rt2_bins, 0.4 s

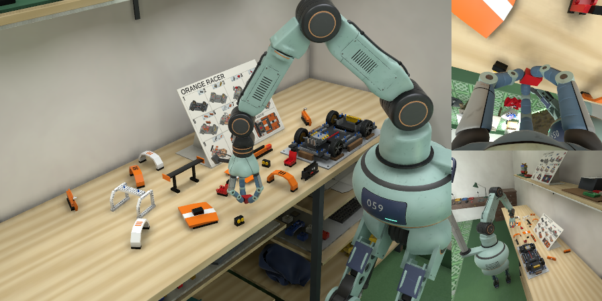R 312 -317 57, 0 0 -100, -98 19 0, 18, tips 0 -14 144, 16 7 145, -18 8 145. Base. Camera 1341 630 928, -63 -63 -45, -68 73 -5

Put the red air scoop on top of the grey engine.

0 98 115 132 127 127 178 250 128 128 128 128 128 128 129 128 128 128 128 128
